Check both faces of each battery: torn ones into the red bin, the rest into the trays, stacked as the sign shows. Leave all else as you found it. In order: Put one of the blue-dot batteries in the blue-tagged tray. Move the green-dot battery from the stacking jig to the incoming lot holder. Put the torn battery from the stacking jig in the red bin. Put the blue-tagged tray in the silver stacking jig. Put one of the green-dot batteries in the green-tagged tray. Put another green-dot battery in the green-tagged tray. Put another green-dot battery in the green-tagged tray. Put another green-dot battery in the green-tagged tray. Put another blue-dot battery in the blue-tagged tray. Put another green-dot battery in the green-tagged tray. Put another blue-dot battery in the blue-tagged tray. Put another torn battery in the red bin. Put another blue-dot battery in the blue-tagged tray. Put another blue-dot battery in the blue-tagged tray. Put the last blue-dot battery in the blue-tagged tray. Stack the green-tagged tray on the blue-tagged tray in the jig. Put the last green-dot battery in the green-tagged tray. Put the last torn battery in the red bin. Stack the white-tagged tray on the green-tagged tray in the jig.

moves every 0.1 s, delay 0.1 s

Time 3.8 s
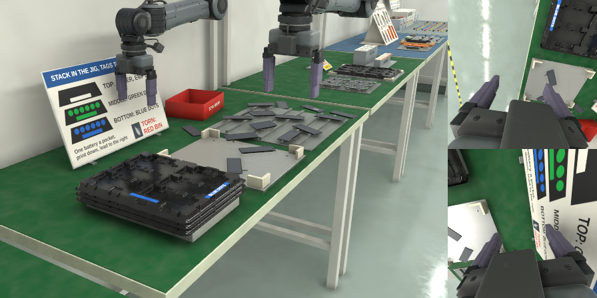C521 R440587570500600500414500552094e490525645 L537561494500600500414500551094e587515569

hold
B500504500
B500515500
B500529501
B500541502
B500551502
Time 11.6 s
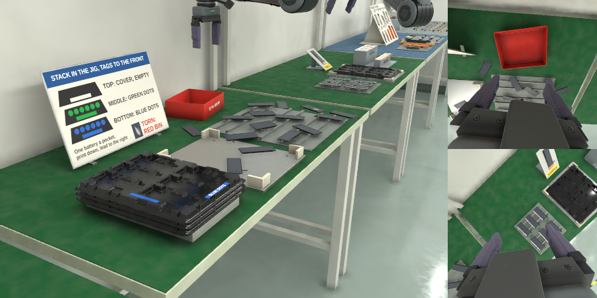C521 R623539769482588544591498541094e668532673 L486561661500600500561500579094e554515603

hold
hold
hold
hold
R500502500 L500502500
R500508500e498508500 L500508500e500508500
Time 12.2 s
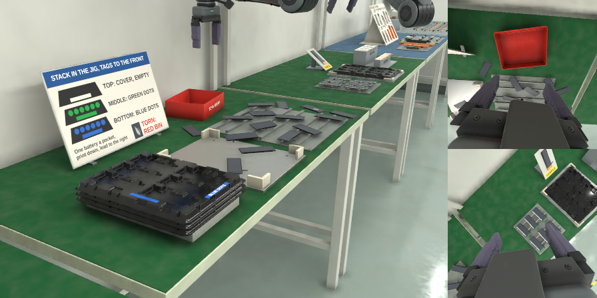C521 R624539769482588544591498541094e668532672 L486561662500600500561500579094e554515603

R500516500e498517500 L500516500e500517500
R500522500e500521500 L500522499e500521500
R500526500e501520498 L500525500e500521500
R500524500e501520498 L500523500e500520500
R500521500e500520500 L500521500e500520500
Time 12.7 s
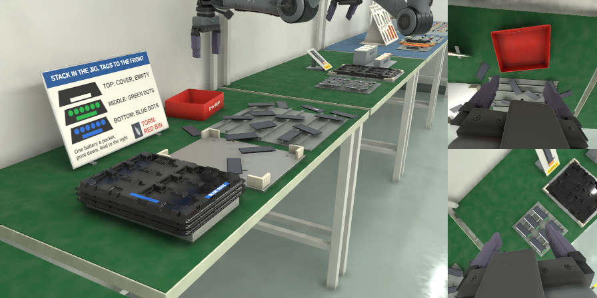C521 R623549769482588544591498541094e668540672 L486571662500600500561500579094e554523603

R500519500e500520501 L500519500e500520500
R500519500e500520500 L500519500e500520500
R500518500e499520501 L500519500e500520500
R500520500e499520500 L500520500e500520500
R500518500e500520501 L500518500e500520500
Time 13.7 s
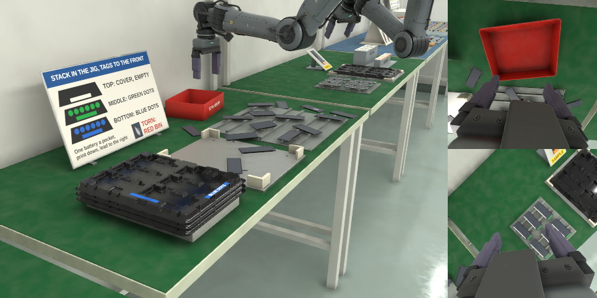C521 R623565769482588544591498541094e667559672 L486587661500600500561500579094e554542603

hold
L504502492500497500460
L507504483500493500460
L512508472500489500460
L514510465500485500463
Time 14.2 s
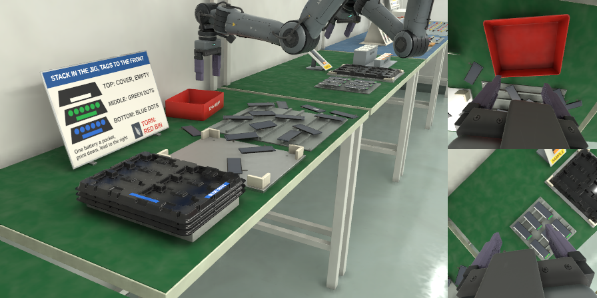C521 R624565769482588544591498541094e667559672 L488588656500600500555500583080e556544600

L516511461500483500500
L517511460500483500500
L517512459500483500500
L517512459499483499500
L517511459499483499500
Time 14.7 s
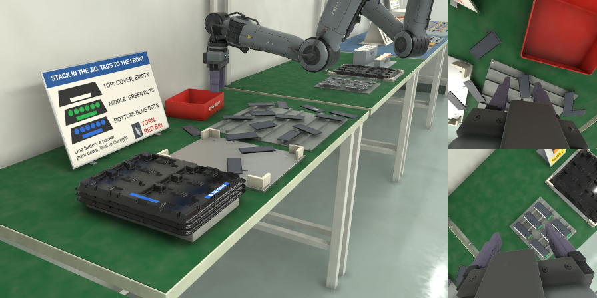C521 R624565769482588544591499541094e667559672 L498595632500600500522500597050e571555581

L517511459500483500500e528508476
L517511459500483500500
L517511460500483500500
L517511459500483500500
L517511459499483500500
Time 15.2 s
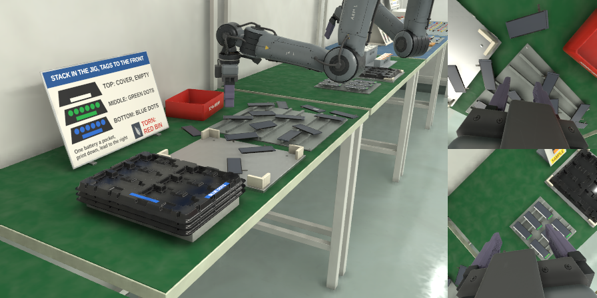C521 R624565769482588544591499541094e667559672 L507601609500600501489499599050e587558568

L516511461499483500500
L515510464500484500500
L512508472500488499500
L508505481500492500500
L503503490
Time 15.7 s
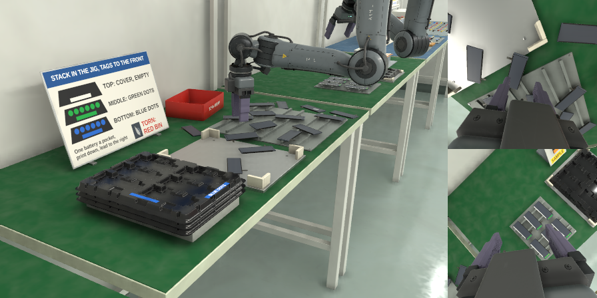C521 R624566769482588544591499541094e667559672 L514606591500600500464500593050e599558562

L502501497499499500500
hold
L500500500
hold
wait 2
L500503498501502499500
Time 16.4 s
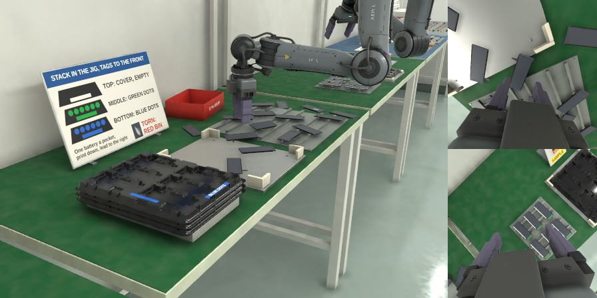C521 R624565769482588544591498541094e668559672 L515606591500600500463500593050e599558561

L500508497502505499500
L500513497504509499500
L500517496504511500500
L501520498502507500500
L501520499501503500500
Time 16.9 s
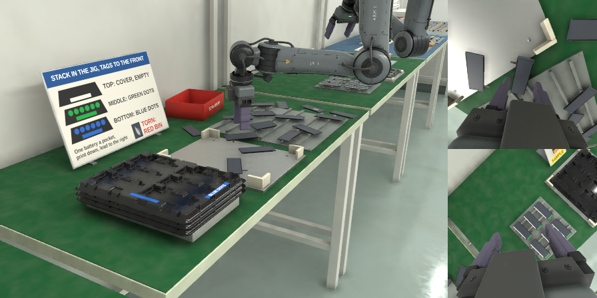C521 R624565769482588544591498541094e668559672 L515613589501600505476496597050e602558570

L500515500
L500510501
L500506500
hold
hold
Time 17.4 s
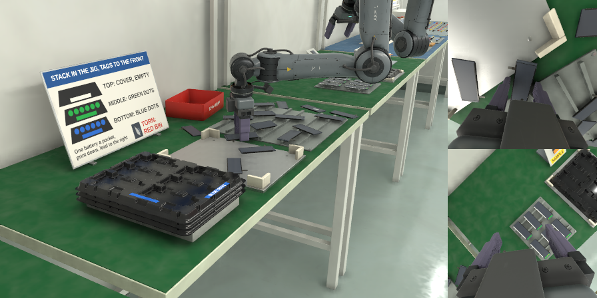C521 R624565769482588544591498541094e668559672 L515619589502600505477495597050e603558572

L500500500500500500460
L500500500500500500460
L500500500500500500460
hold
L500500500500500500462
hold
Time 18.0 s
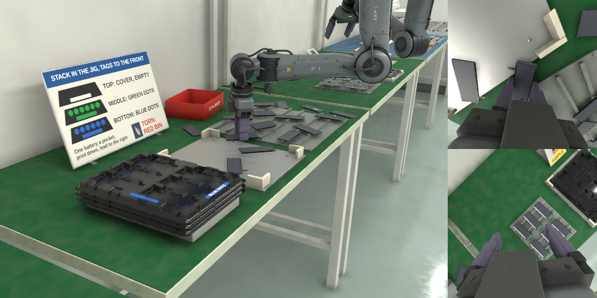C521 R624566769482588544591498541094e668559672 L515619589502600505477495597037e603558572

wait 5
L500491500
L500481498499500500500
L499472490496499500500
L498468480492498501500
L497473469487497502500
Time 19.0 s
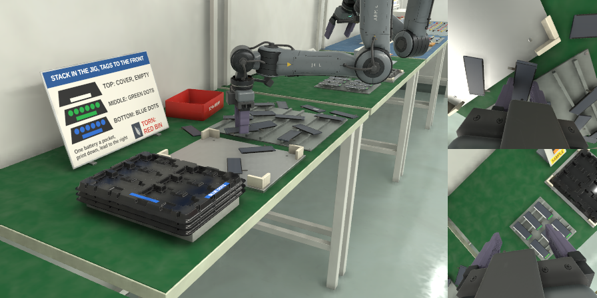C521 R624565769482588544591498541094e667559672 L515609586501600501476499597037e601558562

L497480462484496503500
L497484459483496504500
L498486459483496504500
L497487460483495504500
L497487459483495504500
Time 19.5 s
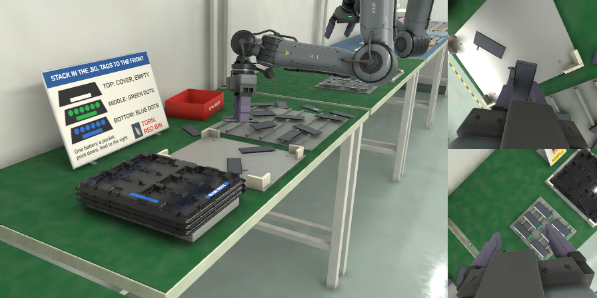C521 R624566769482588544591499541094e667559672 L513599565495595470468527591037e591550532

L497486459483496505500
L497486460482497505500
L497486461483497505500
L497486463484496505500
L498489470487497504500
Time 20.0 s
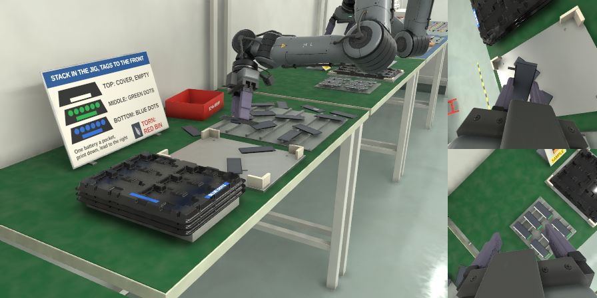C521 R624566769482588544591499541094e667559672 L511592544489581443459549577037e582537514

L498493480491498503500
L499496489
L500498496498500500500
hold
L500500500
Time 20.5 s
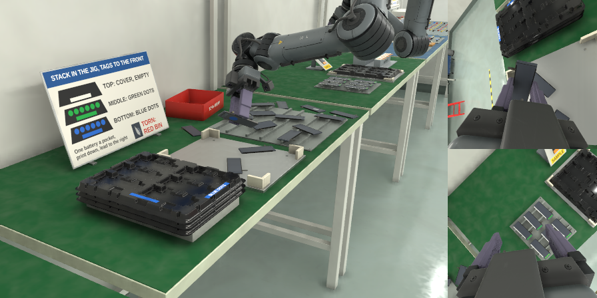C521 R624566769482588544591498541094e668559672 L511589534488571431454558567037e576530508

hold
hold
L496501498502497503500
L493502496504494506500
L490502493506491508500
